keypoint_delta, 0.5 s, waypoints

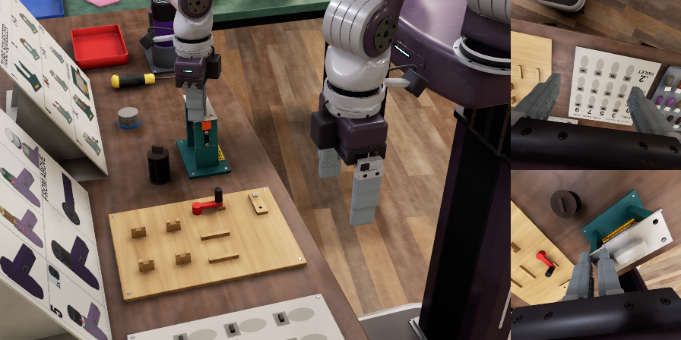R -110 642 1110, 0 100 0, 16 1 99, 13. L 112 517 696, 0 100 1, 29 0 -96, 94. Base. Camera 767, 0 57 82, 100 0 0

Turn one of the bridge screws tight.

R499500500509501513494500488 L501500501499500498499501498 B500500500
